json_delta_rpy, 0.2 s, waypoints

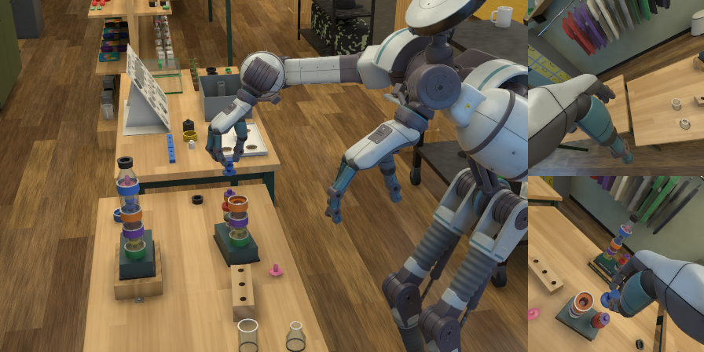R 664 -224 311, 0 0 -100, 100 -1 0, 17, tips 22 37 153, 34 76 155, 9 74 154. L 662 458 503, 1 0 -100, -100 0 -1, 119, tips 22 14 152, 30 -130 154, 6 -130 154. Base. Camera 1311 1374 1123, -38 -81 -45, -90 43 -1

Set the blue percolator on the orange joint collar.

{"right": {"position": {"x": -2.5, "y": 35.0, "z": 0.0}, "rotation": {"roll": 0.0, "pitch": 0.0, "yaw": 2.5}, "grip": 0.02, "thumb": {"thumb_x": 0.6, "thumb_y": 8.1, "thumb_z": -2.0}, "index": {"index_x": -0.7, "index_y": -3.8, "index_z": -1.0}, "middle": {"middle_x": -0.3, "middle_y": -4.6, "middle_z": -1.7}}, "left": {"position": {"x": -0.1, "y": -0.1, "z": -0.4}, "rotation": {"roll": -0.1, "pitch": 0.0, "yaw": 0.0}}, "base": {"forward": -0.1, "left": -0.1, "turn_left": 0.0}}
